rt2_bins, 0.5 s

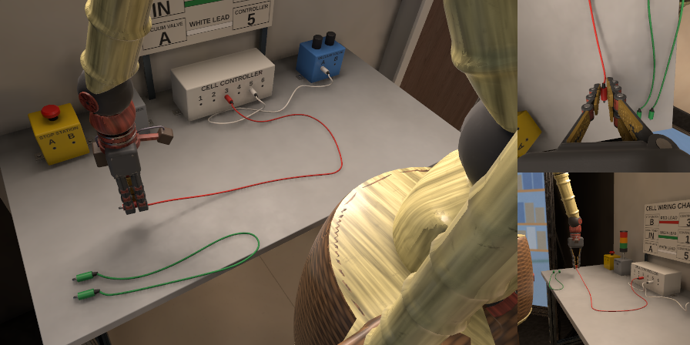R 493 304 73, 0 0 -100, -98 20 0, 13. Base. Camera -58 388 729, 56 -39 -73, -51 -85 7

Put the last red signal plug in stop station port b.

0 164 144 137 128 128 57 255 128 128 128
